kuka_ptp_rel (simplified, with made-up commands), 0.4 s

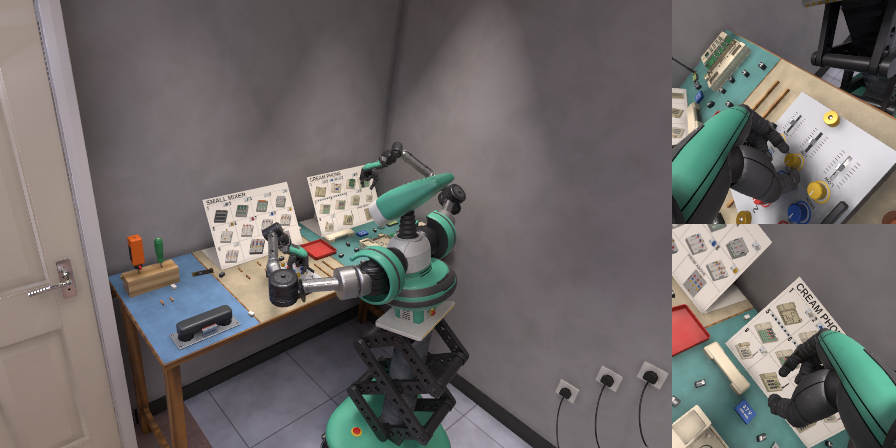R joints 146 78 -97 108 97 -86 21, 472 -331 291, 2 1 -100, 98 18 2, 13, tips 15 28 124, 15 67 126, 7 44 74, -10 40 66, -21 39 59. L joints 94 57 -80 101 123 -84 -74, 443 159 55, 0 -1 -100, 46 89 -1, 12, tips 15 -28 124, 15 -67 126, 7 -43 70, -10 -40 65, -22 -40 57. Torso joints 190. Base. Camera -560 1319 1065, 52 -72 -45, -78 -62 8

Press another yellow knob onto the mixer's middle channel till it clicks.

L: PTP_REL {A1 1.03, A2 -0.50, A3 0.70, A4 -0.22, A5 0.32, A6 -1.34, A7 1.30}
L: GRIP(12.7)
L: SET_middle({middle_x -0.9, middle_y 0.1, middle_z 1.5})
L: SET_little({little_x -0.2, little_y -0.1, little_z 1.0})
